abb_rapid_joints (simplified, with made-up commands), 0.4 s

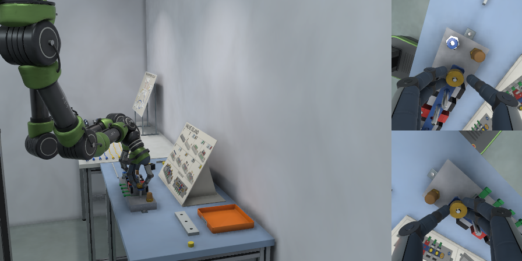R joints -57 26 68 -40 -100 -84, 429 185 890, 0 0 -100, -71 70 0, 20, tips 0 -19 144, 12 18 146, -12 19 146. L joints 30 -8 111 7 -64 170, 431 409 891, 0 0 -100, 94 35 0, 33, tips 0 26 145, 12 -25 147, -12 -24 147. Torso joints 708. Base. Camera 168 -1431 1453, 29 94 -21, 96 -29 0
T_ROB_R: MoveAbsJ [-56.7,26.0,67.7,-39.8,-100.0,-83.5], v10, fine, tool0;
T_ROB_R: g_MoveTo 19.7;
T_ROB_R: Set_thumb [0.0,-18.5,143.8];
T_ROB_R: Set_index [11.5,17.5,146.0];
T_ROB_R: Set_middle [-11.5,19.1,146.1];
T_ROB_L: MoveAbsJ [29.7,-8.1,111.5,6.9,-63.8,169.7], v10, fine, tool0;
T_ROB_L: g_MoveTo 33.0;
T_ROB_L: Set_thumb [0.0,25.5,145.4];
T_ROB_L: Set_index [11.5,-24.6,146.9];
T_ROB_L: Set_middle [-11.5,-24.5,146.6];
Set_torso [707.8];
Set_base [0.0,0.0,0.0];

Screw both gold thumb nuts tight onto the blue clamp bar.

T_ROB_R: MoveAbsJ [-56.7,26.1,67.5,-40.0,-99.8,-83.9], v10, fine, tool0;
T_ROB_R: g_MoveTo 4.5;
T_ROB_R: Set_thumb [0.0,-5.5,138.9];
T_ROB_R: Set_index [11.5,6.3,141.9];
T_ROB_R: Set_middle [-11.5,6.0,140.8];
T_ROB_L: MoveAbsJ [29.7,-8.1,111.5,6.9,-63.9,169.6], v10, fine, tool0;
T_ROB_L: g_MoveTo 30.1;
T_ROB_L: Set_thumb [0.0,23.6,145.4];
T_ROB_L: Set_index [11.5,-21.6,146.9];
T_ROB_L: Set_middle [-11.5,-21.5,146.6];
Set_base [0.0,-0.1,0.0];
